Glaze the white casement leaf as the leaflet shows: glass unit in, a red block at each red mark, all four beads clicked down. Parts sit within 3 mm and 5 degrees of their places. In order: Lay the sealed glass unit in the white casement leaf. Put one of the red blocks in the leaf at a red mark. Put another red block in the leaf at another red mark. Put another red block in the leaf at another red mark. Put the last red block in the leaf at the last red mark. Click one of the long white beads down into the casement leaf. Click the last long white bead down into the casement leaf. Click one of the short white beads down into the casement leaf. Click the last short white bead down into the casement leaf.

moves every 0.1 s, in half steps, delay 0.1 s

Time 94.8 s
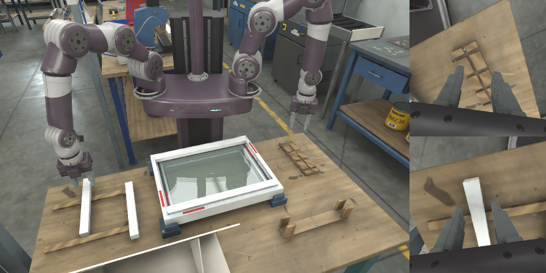C538 R393666399498600507596500528044e409546420 L597653468500600499596500473044e582527471

L577502597503468500500
L559502575501474499500
L538502548503482497500
L517500523504490498500
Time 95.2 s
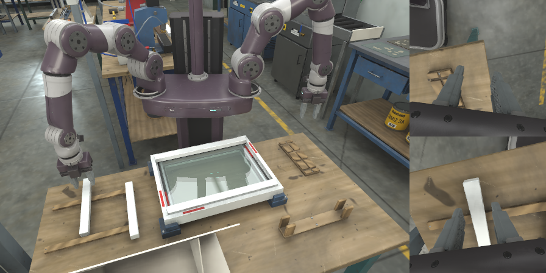C538 R393666400498600507596500528044e409546420 L612653487499600499600501496044e588531484

hold
hold
L500500500
hold
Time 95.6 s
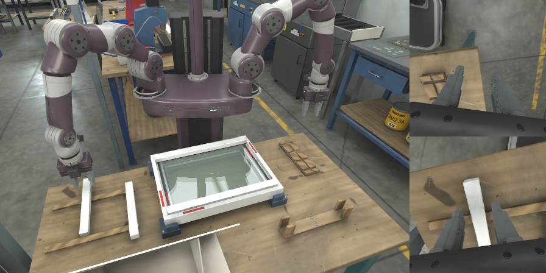C538 R393666399498600507596500528044e409546420 L614653490500600500600500500044e589531485

hold
R506506473
R513514444
R516524428
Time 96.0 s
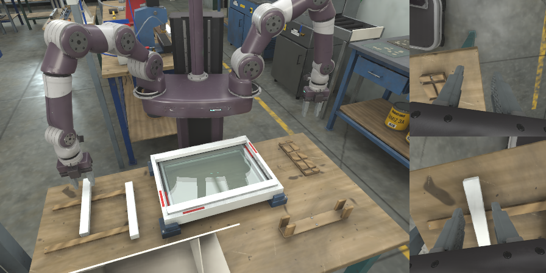C538 R393666398498600507596500529044e409547419 L615653490500600501600500500044e589531485

R516530431
R510530456
R505524483
R500514497
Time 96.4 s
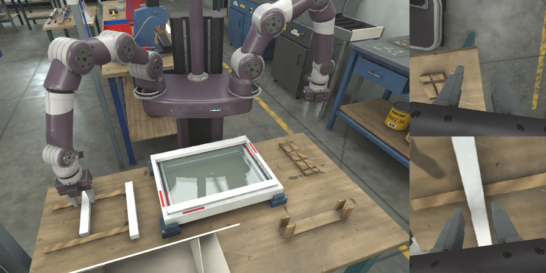C538 R397672384498600508596500529044e412555412 L615653489500600501600500500044e589531485

hold
hold
hold
hold
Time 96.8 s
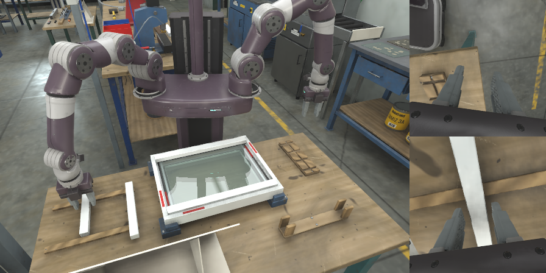C538 R397674384498600507596500528044e412557411 L615653490500600501600500500044e589531485

R499498501500500500460
R499498501500500500460
R499498501500500500474
hold
